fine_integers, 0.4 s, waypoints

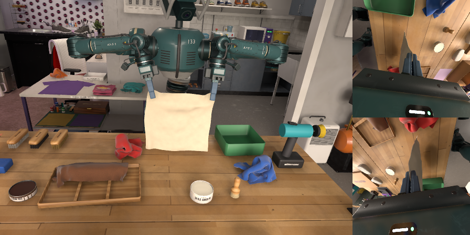R 438 -109 268, 20 25 -95, -98 0 -21, 2. L 434 134 268, 20 -7 -98, 98 0 20, 2. Base. Camera 1352 -60 604, -90 5 -43, 3 100 6
43800,-10864,26759,-20139,19659,486,197,43354,13386,26799,20950,20752,1383,194,0,0,0

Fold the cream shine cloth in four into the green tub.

46159,-10922,24268,-20203,19764,694,71,45679,13403,24257,21037,20865,1214,0,0,-24,0
